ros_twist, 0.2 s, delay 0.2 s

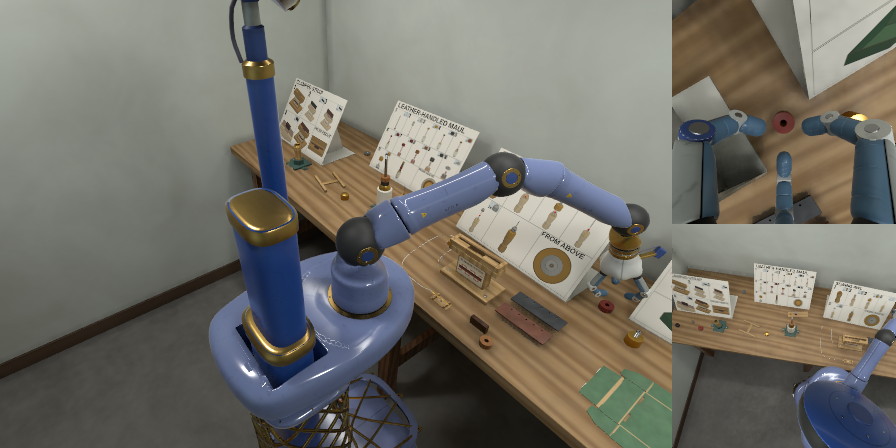R 640 -357 867, 23 -13 -96, -86 -48 -14, 43, tips 0 -30 132, 26 15 133, -26 15 133. Base. Camera -375 -538 1659, 45 66 -60, 81 -58 -3

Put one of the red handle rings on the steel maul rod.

twist: {linear: {x: 0.000, y: -0.004, z: -0.018}, angular: {x: 0.00, y: 0.00, z: 0.00}}
gripper: {position: 0.043}
thumb: {thumb_x: 0.000, thumb_y: 0.000, thumb_z: 0.000}
index: {index_x: 0.000, index_y: 0.000, index_z: 0.000}
middle: {middle_x: 0.000, middle_y: 0.000, middle_z: 0.000}
cmd_vel: {linear: {x: 0.000, y: 0.000}, angular: {z: 0.00}}
